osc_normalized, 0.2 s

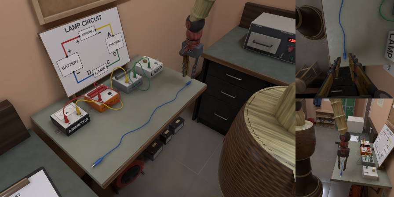R 537 -294 76, 0 -7 -100, 100 0 0, 28. Base. Camera 112 548 710, 48 -57 -66, -76 -64 0

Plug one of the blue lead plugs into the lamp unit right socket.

[0.003, -0.001, -0.089, 0.000, 0.000, -0.008, 0.68, 0.000, 0.000, 0.000]
